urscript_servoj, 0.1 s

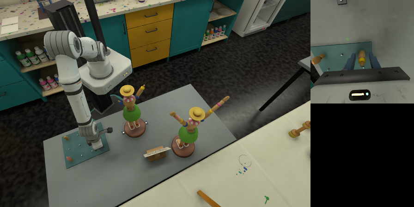R joints 46 45 113 0 22 70, 396 -346 759, 0 0 -100, 90 -44 0, 41. Torso joints 487. Base. Camera 843 -414 1662, -35 46 -82, 79 61 1
servoj([0.8006, 0.7872, 1.9748, 0.0059, 0.3809, 1.2235])
rq_move(160)
set_torso([0.487])
set_base([0.000, 0.000, 0.0000])

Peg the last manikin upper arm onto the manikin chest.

servoj([0.8008, 0.7864, 1.9757, 0.0059, 0.3811, 1.2231])
rq_move(253)
set_base([0.000, 0.000, -0.0002])
